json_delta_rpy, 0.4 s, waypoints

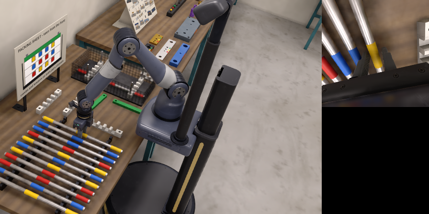R 391 267 837, 0 0 -100, 0 -100 0, 31. Base. Camera -166 1386 2137, 14 -76 -64, -91 -35 21

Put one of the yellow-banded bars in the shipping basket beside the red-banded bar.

{"arm": {"position": {"x": 0.2, "y": 0.3, "z": 0.5}, "rotation": {"roll": -0.1, "pitch": 0.0, "yaw": -0.5}, "grip": 0.00}, "base": {"forward": 0.0, "left": 0.1, "turn_left": 0.0}}
